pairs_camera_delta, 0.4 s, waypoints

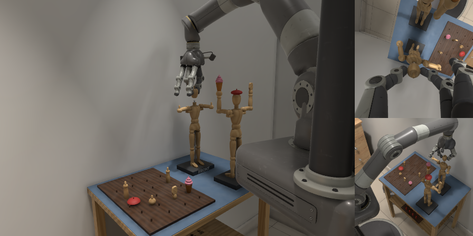R 76 -128 1079, 4 98 20, -55 18 -82, 29, tips 0 -27 176, 30 96 176, 0 25 178, -30 98 176. Camera 454, -3 -98 -19

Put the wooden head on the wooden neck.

position x=+0 y=+3 z=+1 rotation rx=-0.1 ry=+0.0 rz=+0.4 grip=-15 thumb thumb_x=+0 thumb_y=+12 thumb_z=-4 index index_x=+0 index_y=+0 index_z=+0 middle middle_x=+0 middle_y=-17 middle_z=-6 ring ring_x=+0 ring_y=+0 ring_z=+0
